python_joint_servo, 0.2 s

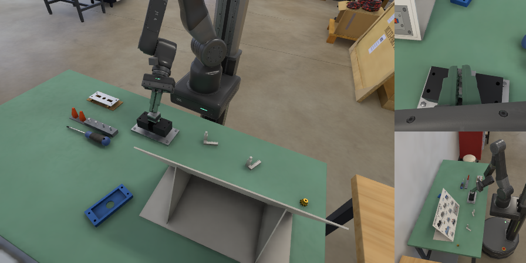R joints 38 30 130 107 42 25, 387 -52 115, 74 23 -63, 30 -95 0, 4. Torso joints 506. Base. Camera 852 330 612, -64 -28 -71, -46 88 7
arm.servo_j([0.670, 0.530, 2.267, 1.873, 0.737, 0.428])
arm.gripper.move(0.004)
torso.move(0.506)
base.move(0.000, 0.000, 0.000)

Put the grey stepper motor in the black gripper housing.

arm.servo_j([0.677, 0.561, 2.265, 1.885, 0.751, 0.392])
arm.gripper.move(0.000)
